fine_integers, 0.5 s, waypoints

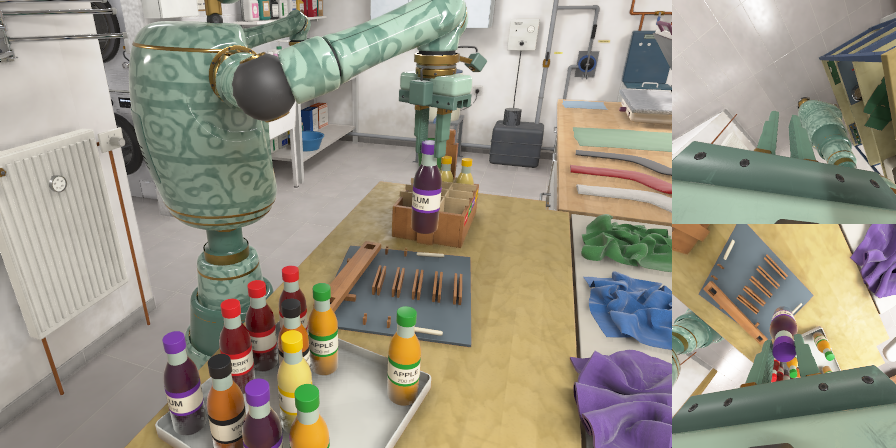R 276 -570 1211, 0 0 -100, 31 -95 0, 28. L 414 494 1160, 0 0 -100, 3 -100 0, 16. Base. Camera -180 -1239 1440, 35 84 -42, 92 -39 -2
27616,-57050,121131,30991,4981,-75,2840,41402,49358,116012,-31410,-424,-16,1624,0,0,0

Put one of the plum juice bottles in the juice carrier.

42003,-42889,119587,30478,7688,48,32,41397,49372,116025,-31434,-430,-25,1624,9,5,1
